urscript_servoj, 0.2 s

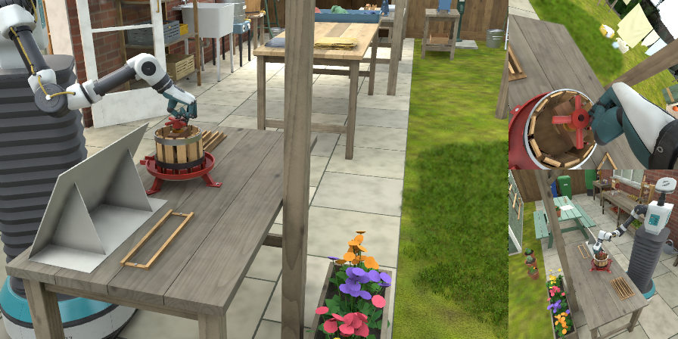R joints 14 28 100 26 -77 5, 511 -374 979, 0 0 -100, 100 0 0, 0, tips 21 44 80, 17 49 125, 6 43 74, -10 40 67, -22 39 60. Torso joints 461. Base. Camera 365 -1988 1509, 21 89 -40, 97 -23 -1
servoj([0.2511, 0.4864, 1.7492, 0.4589, -1.3366, 0.0872])
rq_move(255)
set_thumb([0.021, 0.044, 0.080])
set_index([0.017, 0.049, 0.125])
set_middle([0.006, 0.043, 0.074])
set_ring([-0.010, 0.040, 0.067])
set_little([-0.022, 0.039, 0.060])
set_torso([0.461])
set_base([0.000, 0.000, 0.0000])

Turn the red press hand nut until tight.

servoj([0.1125, 0.6059, 1.8759, 0.5316, -1.2951, 0.1803])
set_ring([-0.010, 0.039, 0.067])
set_little([-0.022, 0.038, 0.061])
set_base([0.000, 0.000, -0.0001])
